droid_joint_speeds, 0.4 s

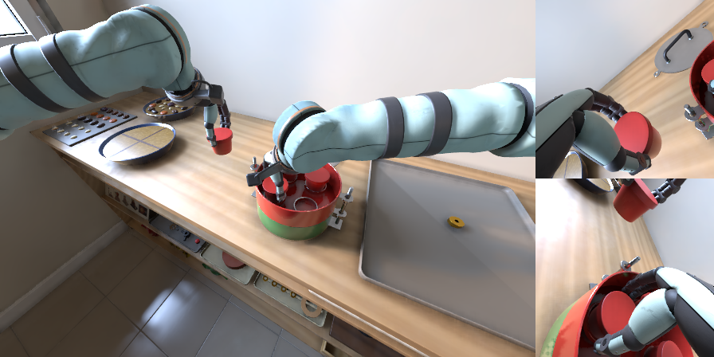R joints 120 47 -86 111 94 -79 99, 518 17 109, 0 0 -100, 93 36 0, 66, tips 13 0 104, 18 78 105, 3 79 105. L joints 112 67 -69 103 108 -93 82, 585 144 198, 0 0 -100, -99 16 0, 53, tips 12 -7 104, 17 -72 105, 4 -72 105. Torso joints 150. Base. Head 4 29. Camera 218 7 414, 72 6 -69, 7 -100 -2

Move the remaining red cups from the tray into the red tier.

[0.02, 0.02, 0.01, 0.00, 0.03, -0.01, -0.02, 0.18, 0.000, 0.003, 0.000, 0.000, 0.000, 0.000, 0.000, 0.000, 0.000, -0.02, -0.06, 0.05, 0.07, 0.01, 0.07, -0.11, 0.53, 0.000, 0.000, 0.000, 0.000, 0.000, 0.000, 0.000, 0.000, 0.000, 0.000, 0.000, 0.000, 0.000, 0.00, 0.00]
